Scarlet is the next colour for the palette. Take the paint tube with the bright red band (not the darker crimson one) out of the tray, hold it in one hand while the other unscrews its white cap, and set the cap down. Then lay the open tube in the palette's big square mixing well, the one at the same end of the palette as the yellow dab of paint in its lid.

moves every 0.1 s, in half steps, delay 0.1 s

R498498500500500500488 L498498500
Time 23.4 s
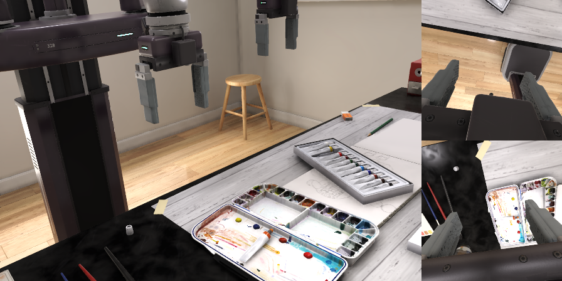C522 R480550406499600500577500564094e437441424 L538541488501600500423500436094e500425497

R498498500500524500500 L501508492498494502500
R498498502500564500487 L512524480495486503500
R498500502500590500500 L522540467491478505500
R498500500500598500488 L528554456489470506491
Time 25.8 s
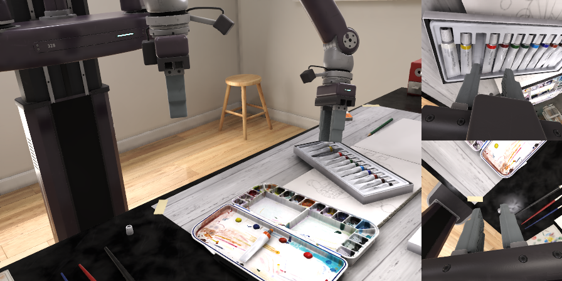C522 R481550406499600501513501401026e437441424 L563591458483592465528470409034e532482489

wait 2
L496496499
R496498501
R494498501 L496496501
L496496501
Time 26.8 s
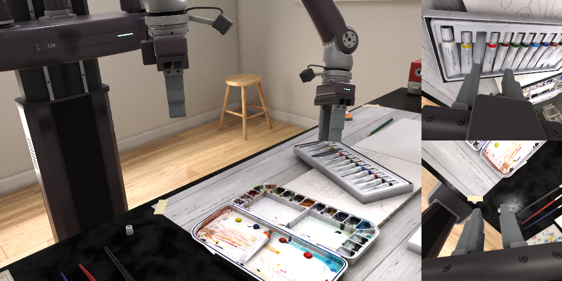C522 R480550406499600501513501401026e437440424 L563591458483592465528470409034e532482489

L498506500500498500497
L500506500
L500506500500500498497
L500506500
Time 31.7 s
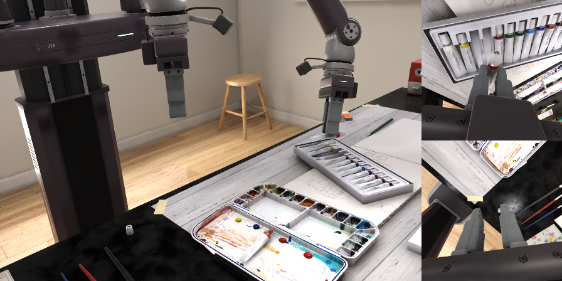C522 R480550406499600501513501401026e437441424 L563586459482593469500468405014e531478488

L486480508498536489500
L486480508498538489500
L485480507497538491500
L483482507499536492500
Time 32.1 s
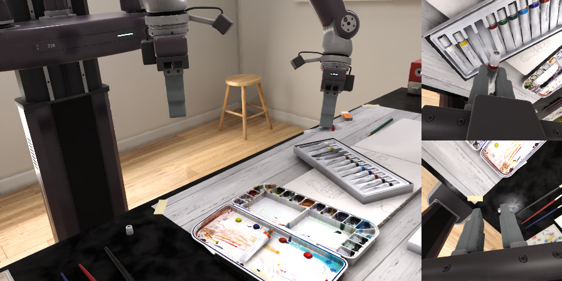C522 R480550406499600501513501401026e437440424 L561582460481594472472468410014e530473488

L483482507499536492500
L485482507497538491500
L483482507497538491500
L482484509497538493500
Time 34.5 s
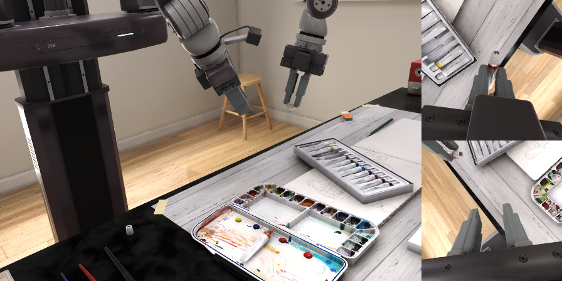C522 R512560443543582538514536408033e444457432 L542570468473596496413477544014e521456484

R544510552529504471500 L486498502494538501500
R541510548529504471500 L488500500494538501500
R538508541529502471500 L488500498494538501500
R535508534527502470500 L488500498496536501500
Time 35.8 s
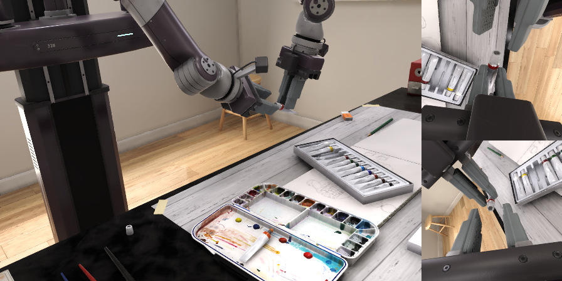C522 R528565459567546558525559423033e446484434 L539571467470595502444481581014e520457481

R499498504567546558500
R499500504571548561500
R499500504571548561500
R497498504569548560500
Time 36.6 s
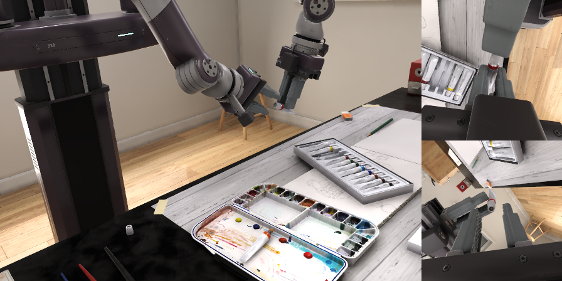C522 R529565460567546558436575514033e452480434 L539571467470595502444481581014e520457481

hold
hold
R507502507500498500496 L498498502500500500496
R514508513
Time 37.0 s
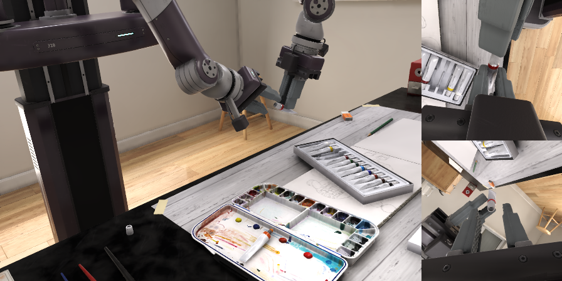C522 R529565460567546558432570523031e452480434 L539571467470595502444481581014e520457481

R516510515500500500496
R514508515
R510506512 L496496499
R505504507
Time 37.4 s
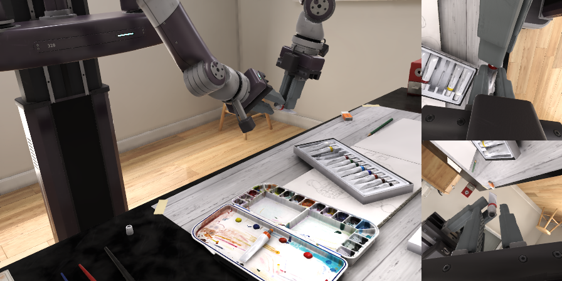C522 R532567463567546558432570523025e453483436 L539571467470595502444481581014e520457481

hold
hold
R498498502500500500496
hold
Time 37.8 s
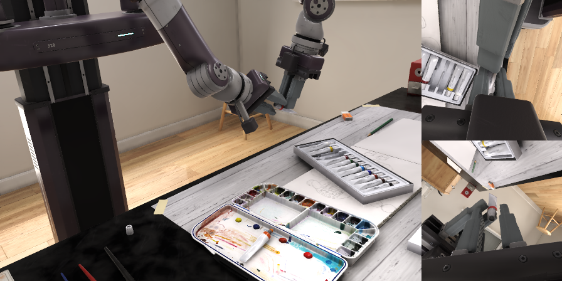C522 R533568464567546558432570523025e454484436 L538571467470595502444481581014e520457481

R498498500500500500496
R496498499500500500496
R496498499500500498496
R496498501500500498496
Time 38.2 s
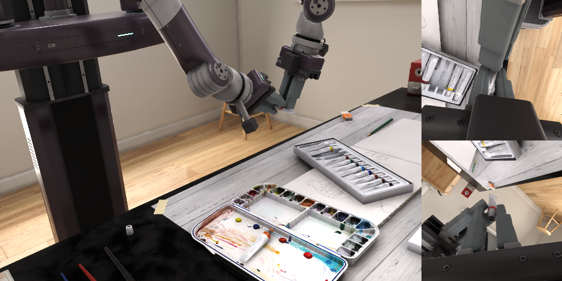C522 R533568464567546558432570523017e454484436 L539571467470595502444481581014e520457481

R498498502500500500496
R498498500500500500496
hold
R498498500500500500497
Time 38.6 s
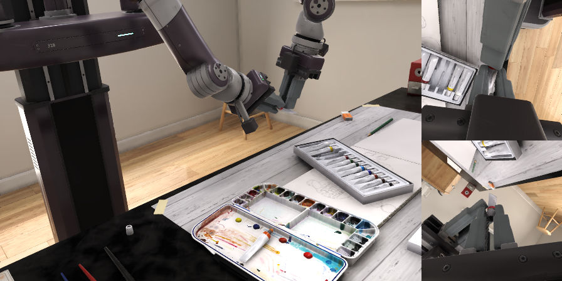C522 R533568464567546558432570523012e454485436 L539571467470595502444481581014e520457481

hold
hold
L496498501500500500510
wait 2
R496498501
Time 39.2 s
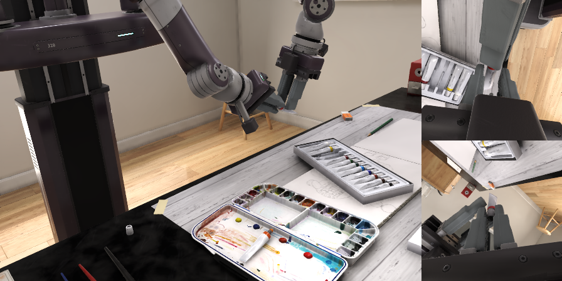C522 R533568464567546558432570523012e454485436 L538571467470595502444481580024e520457481

L498498500498500498500
L498500500491496494500
L496502497483490491500
L496504497478486488500
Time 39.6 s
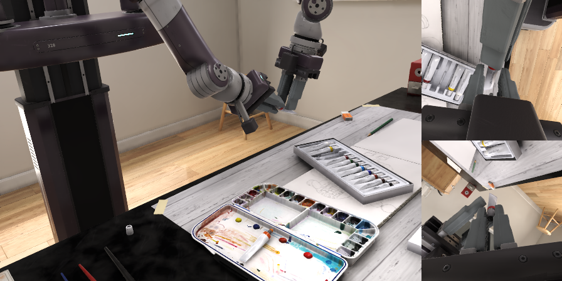C522 R533568464567546558432570523012e454485436 L538571467472596498442485580024e520456482

L496504499478486486500
L496502497478486486500
L496502497478488488500
L498500500485492491500
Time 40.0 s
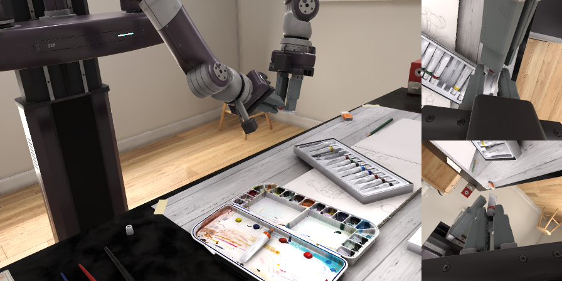C522 R533568464567546558432570523012e454485436 L538572467482596480434503575024e518453487

hold
hold
L498498500500500500496
hold
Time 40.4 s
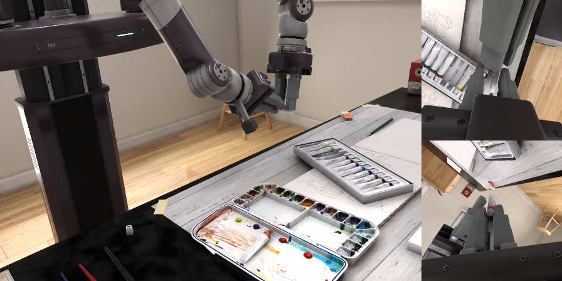C522 R533568464567546558432570523012e454485436 L538572467485596476432508573024e518453490

L496498499500500500496
hold
L498498500500500500496
hold
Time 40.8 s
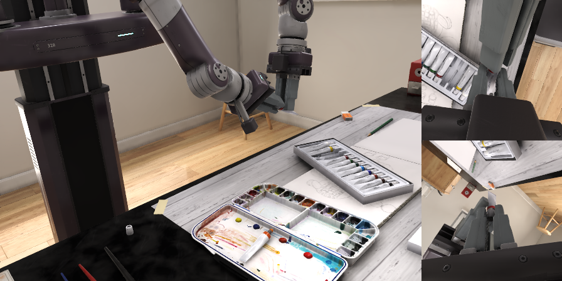C522 R533568464567546558432570523012e454485436 L538572467485596476432508573016e518453490

L498498500500500500496
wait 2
R498496502468478472500
R498496502436458446500
R498496502424448434500
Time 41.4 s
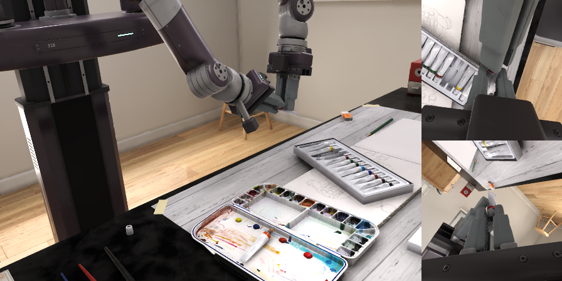C522 R533568464567546558436576514012e454485436 L538573467485596476432507573016e518453490

R498498502424446432500e481520503 Le504502501
R498498500424446432500
R498498500422448432500
R498496502422448432500
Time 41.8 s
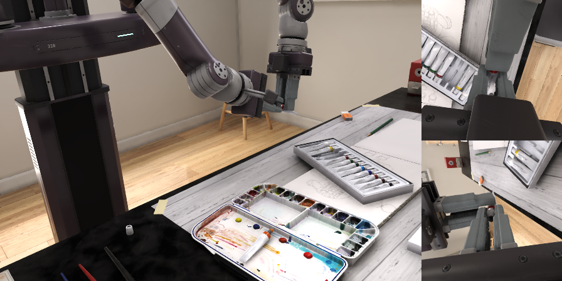C522 R533568464567546558484585450012e450488437 L538572467485596476432508573016e518453490

R498496502422448434500
R498496502424446434500
R498498502424446434500
R498498502424446432500
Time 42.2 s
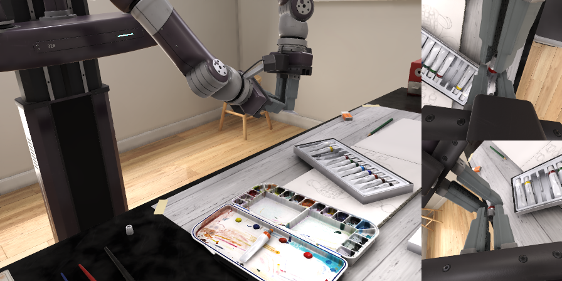C522 R533568464567547557543539418012e447490438 L538572467485596476432507573016e518453490

R498498502424446432500e489516502
R498498502424448432500e498506502
R498498502422448434500e500502500
R498498502422448434500e500502500
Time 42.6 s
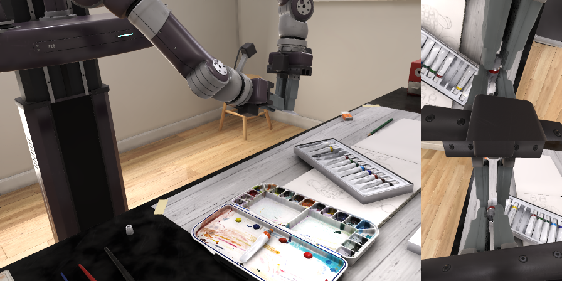C522 R533568464567546558573467441012e444493438 L538573467485596476432507573016e518453490

R498498502422446434500e504502501
R498498502424446434500e504502499
R498498502422446434500e502502500
R498498502422448434500e500504500
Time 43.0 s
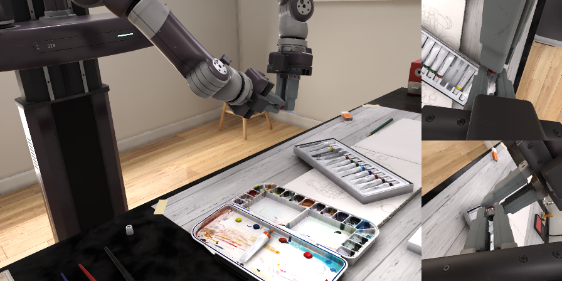C522 R533568464567547558556417502012e444493438 L538572467485596476432508573016e518453490

R498498502424448434500e502502500
R498498502424446434500e504500499
R498498502422446432500e504502501
R498500502422446432500e502502500
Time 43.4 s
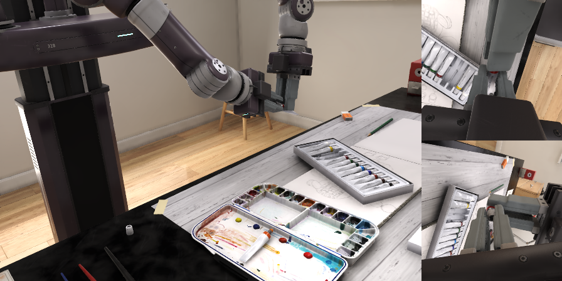C522 R533568464567547558502421562012e444493438 L538572467485596476432508573016e518453489

R498500502424448434500e502502500
R498498502422448434500e500504500
R498498502428450437509e502502500
R498498502454468460500
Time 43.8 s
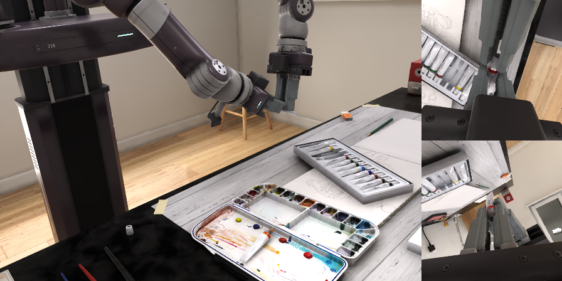C522 R533568464567546557446478581012e444493438 L538573467485596476432507573016e518453489

R498500502482488485500
hold
R498498500505504505500
R496498499532522526500
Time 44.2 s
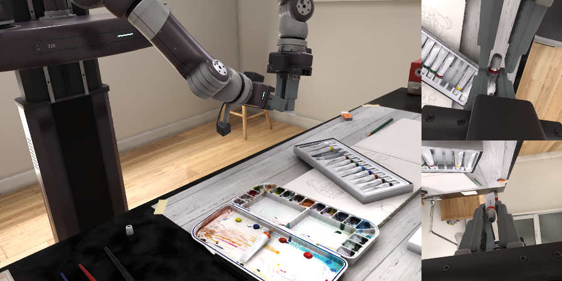C522 R533568464567546558433504574021e444493438 L538573467485596476432507573016e518453489

R496498499560540551500
R498496500574550563500
R498496500576552566500
R498498502578552566500
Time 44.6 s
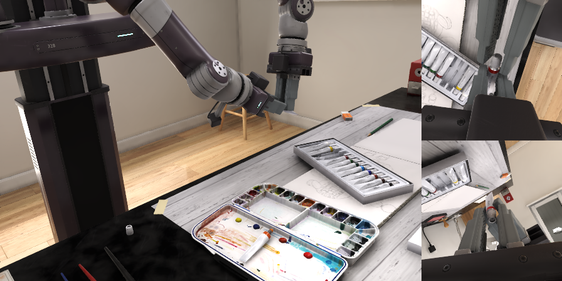C522 R533568464567546558458459581021e447491437 L538573467485596476432507573016e518453489

R498498502578552566500
R496498499578554566500
R496498499576554566500
R496498501576552566500
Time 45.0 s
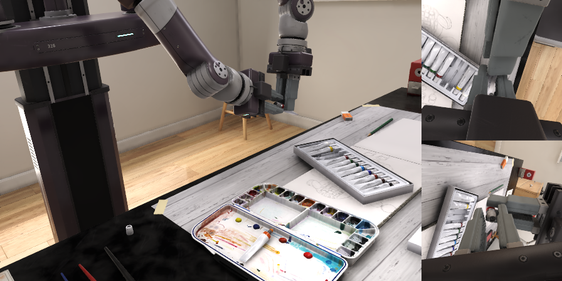C522 R533568464567546558518414548021e450487437 L538573467485596476432507573016e518453490

R498498502578552566500
R498496500578552566500
R498498500578554566500
R498498500578554566500
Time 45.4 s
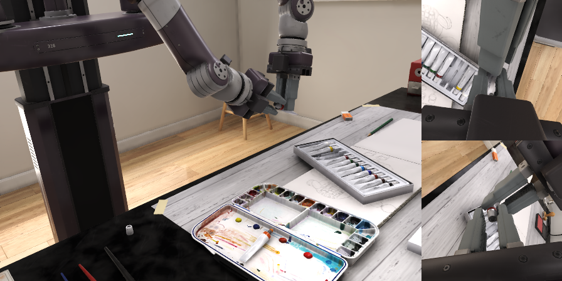C522 R533568464567547558565426484021e453485436 L538573467485596476432507573016e518453490

R496498501578552566500
R496498499576552566500
R498498500576552566500
R498498502576554564500
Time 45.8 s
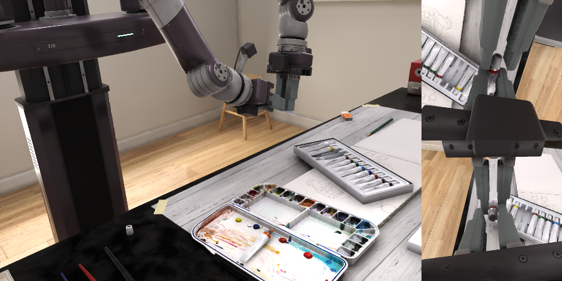C522 R533568464567547558570486430021e456483436 L538573467485596476432507573016e518453490

R496498501576554564500
R498496502578552566500
R498498500578552566500
R496498499578552566500
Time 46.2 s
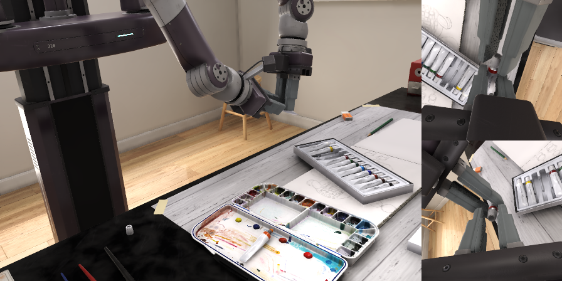C522 R533568464567546558529555422021e458482436 L538573467485596476432507573016e518453490

R496498499572550563500
R498498500546532540500
hold
hold
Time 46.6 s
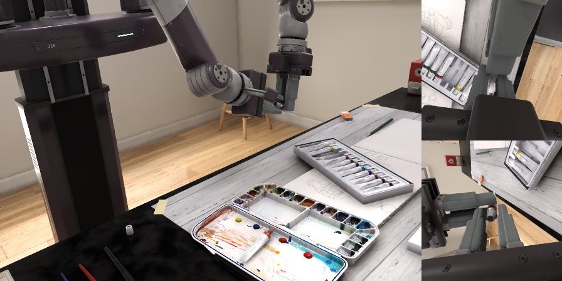C522 R533568464567546558478587456021e459481435 L538573467485596476432507573016e518453490

R498498502500500500496
hold
R496498499500500498496
hold
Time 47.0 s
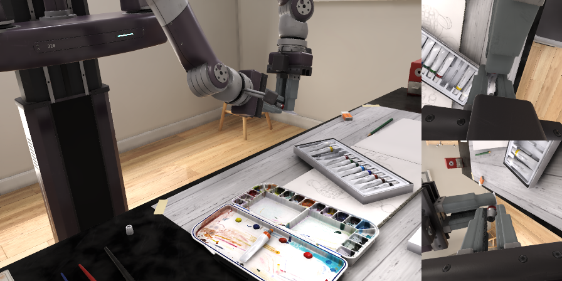C522 R533568464567546558476587458017e459481435 L538573467485596476432507573016e518453490

R498496500498500500496
hold
R498496502495496495500
R498498502470478473500
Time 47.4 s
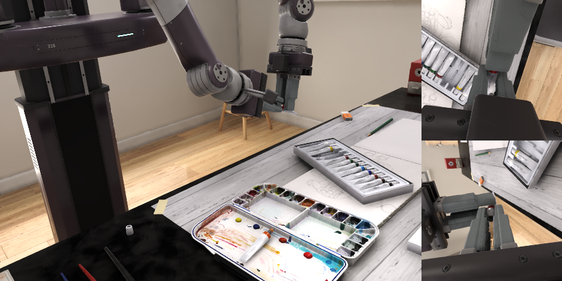C522 R533568464567547558477587457011e459481435 L538572467485596476432507573016e518453490

R498498502442458447497
R498496500426450435500
R498496502422448432500
R498496502424448434500
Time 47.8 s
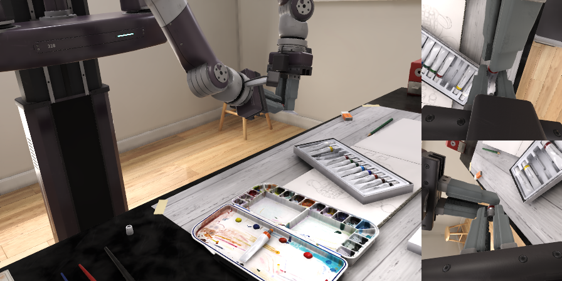C522 R533568464567546558523561424011e457482436 L538572467485596476432507573016e518453490

R498498502424446434500
R498498502424446432500
R498498502422446432500 L498498500500500500506
R498496502424448434500
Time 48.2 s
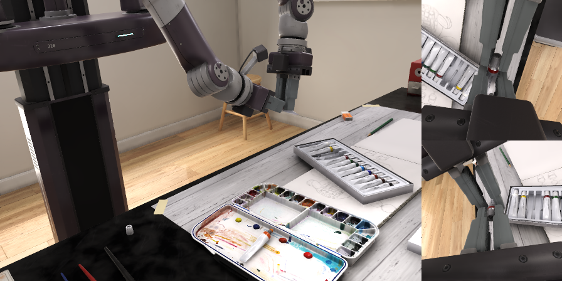C522 R533568464567547558564503423011e456483436 L538572467485596476432507573016e518453490

R496498501422448434500
R496498501424446434500
R496498501422446432500e494508501
R498498502424446432500
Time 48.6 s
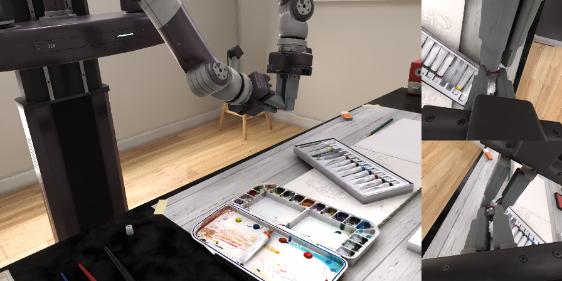C522 R533568464567547558571437469011e454484436 L538573467485596476432507573016e518453490

R498498502424448434500
R498498502422448434500
R498498502422448434500
R498498502424446434500
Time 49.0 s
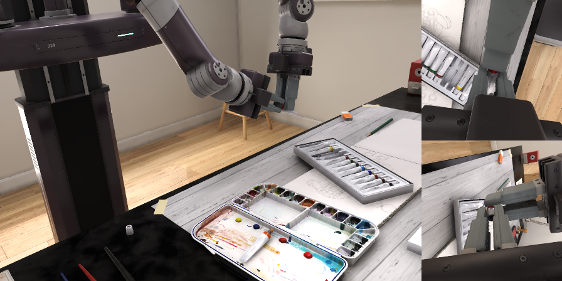C522 R533568464567546557531412535011e451486437 L538572467485596476432507573016e518453489

R498498502424446434500
R498498502422448432500
R498498502428450437500
R498498502454468460500
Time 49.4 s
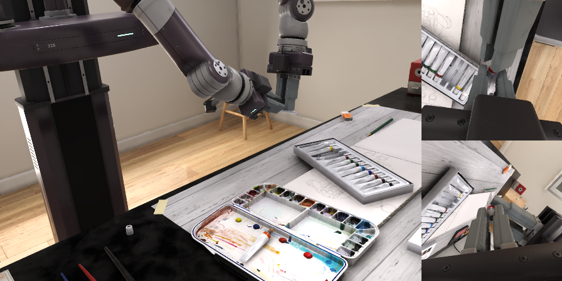C522 R533568464567546558471445578011e448489437 L538572467485596477432507573016e518453489

hold
hold
hold
R498498502486490487500
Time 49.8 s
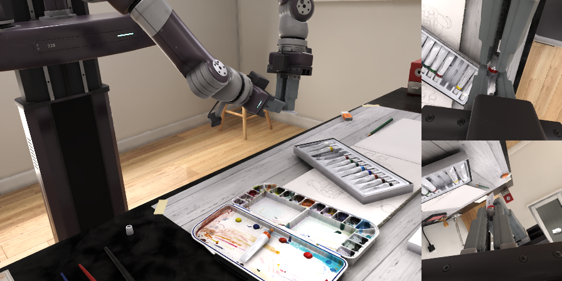C522 R533568464567546558452469582011e446491437 L538572467485596476432507573015e518453489

R498498502461472465500
R498498502442460449500
R498498502435456444500e489514504
R496498501449466455500
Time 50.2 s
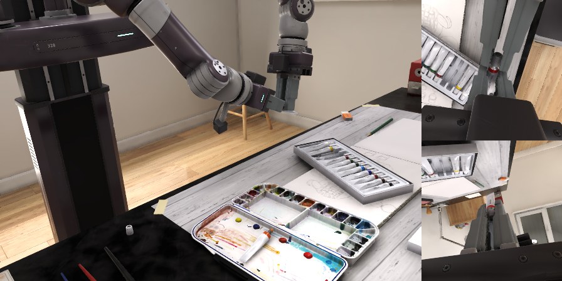C522 R533568464567546558435500576011e444493438 L538573467485596476432507573015e518453489

R496498499473482477500
R494496497
R494496497
R492496497
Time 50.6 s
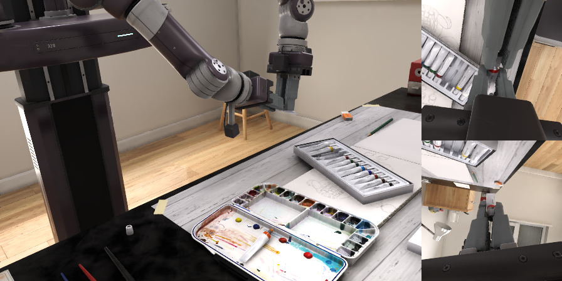C522 R533568464567546558427531561011e443494438 L538572467485596476432507573015e518453489

R492496497
R494496497
R494494497
hold
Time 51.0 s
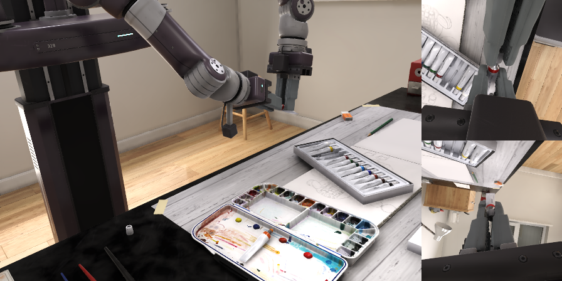C522 R532567463567546558427530561011e443493438 L538572467485596476432507573015e518453490

hold
hold
R482496487498500500500
R464494472495500503500 L494498497
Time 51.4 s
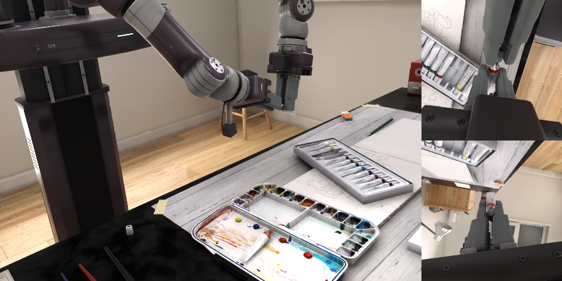C522 R532567463567546558427530561011e442493437 L538572467485596476432507573015e518453490

R449502457490498512500 L490500476502492500500
R438512447482498523500 L484506451506482503500
R430522437477498528500e494444477 L480510428509472506500e495508471
R425528430477498530500 L478512415511466508500
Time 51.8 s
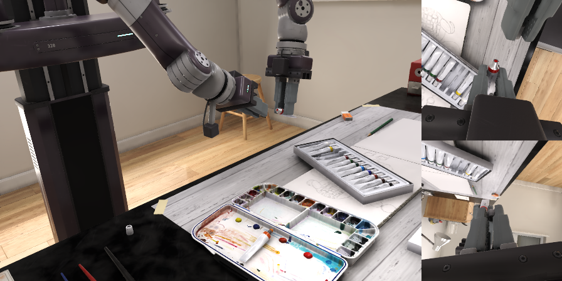C522 R521568453561559553423528558011e439486434 L536574460485596478426504567015e517454485

R421536428477498530500 L476514413511464508500
R417540425477498530500 L478516415511464506500
R417542425477500528500 L479514421509464506500
R417546425477500528500 L479514423509462506500
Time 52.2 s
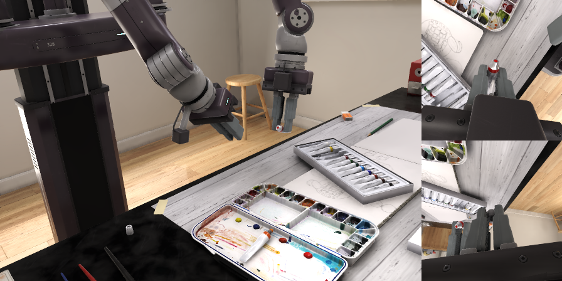C522 R505576437546578543418520553011e437477428 L532577442486597482411495546015e514458472

R419550429477498528500 L480514430509462506500
R421552430477498530500 L483516434511462506500
R424554432476498532500 L484516438511464506500
R432556438474498532500 L485518443510462504500
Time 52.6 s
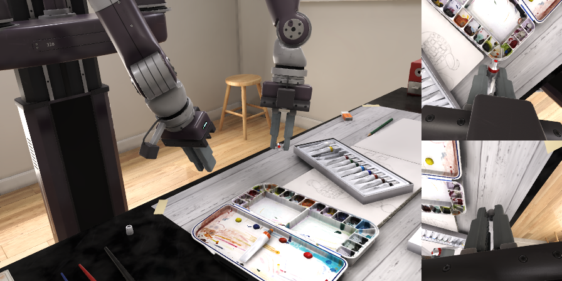C522 R488587423529591530414511550011e437475423 L528581427486598486403489519015e511463461

R440556447475498530500 L484518449510462504500
R452554459477500527500 L486516453510462504500
R468550474485500518500 L487516457510462504500
R482542489 L491518460510462502500
